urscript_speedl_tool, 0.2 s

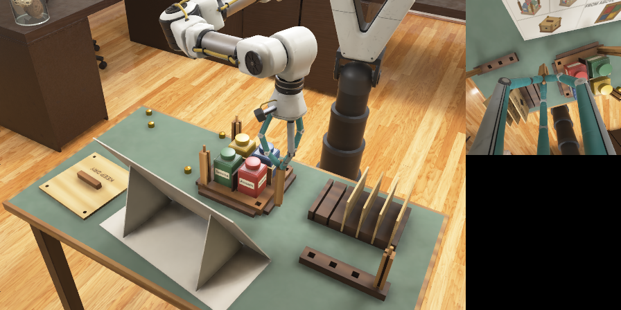R 119 683 822, 0 100 -1, -18 1 98, 4, tips 0 -7 198, 8 5 198, -7 4 198. Base. Camera 1691, 0 62 78, 100 0 0

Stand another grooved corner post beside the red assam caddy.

speedl(in_tool([0.111, 0.124, 0.063, -0.01, 0.00, 0.60]), a=5)
rq_move(255)
set_thumb([0.000, 0.000, 0.000])
set_index([0.000, 0.000, 0.000])
set_middle([0.000, 0.000, 0.000])
set_base([0.000, 0.000, 0.00])
